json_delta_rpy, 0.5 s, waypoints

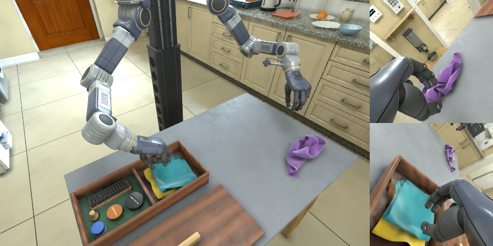R 527 -373 104, 20 7 -98, 14 98 10, 24, tips 15 27 124, 24 66 125, 6 66 125, -10 40 66, -22 39 60. L 595 213 144, 24 -11 -96, -87 41 -26, 29, tips 15 -25 124, 23 -69 125, 6 -69 125, -10 -41 66, -21 -39 59. Base. Camera 954 -519 654, -65 39 -65, 53 85 -3

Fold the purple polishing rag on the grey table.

{"right": {"position": {"x": -0.3, "y": 15.4, "z": 26.2}, "rotation": {"roll": -0.6, "pitch": 1.1, "yaw": -11.8}, "thumb": {"thumb_x": -0.1, "thumb_y": -0.6, "thumb_z": 0.3}, "index": {"index_x": 0.0, "index_y": 0.1, "index_z": 0.0}, "middle": {"middle_x": 0.0, "middle_y": 0.3, "middle_z": 0.2}, "ring": {"ring_x": 0.0, "ring_y": 0.0, "ring_z": -0.5}, "little": {"little_x": 0.0, "little_y": 0.2, "little_z": -0.2}}, "left": {"position": {"x": 0.1, "y": 0.3, "z": 0.0}, "rotation": {"roll": -0.1, "pitch": 0.0, "yaw": 0.0}, "thumb": {"thumb_x": 0.5, "thumb_y": 0.3, "thumb_z": 0.1}, "index": {"index_x": 0.1, "index_y": -0.2, "index_z": 0.2}, "middle": {"middle_x": -0.2, "middle_y": -0.6, "middle_z": -0.3}, "little": {"little_x": 0.5, "little_y": -0.1, "little_z": -0.5}}, "base": {"forward": 0.1, "left": 0.2, "turn_left": 0.0}}
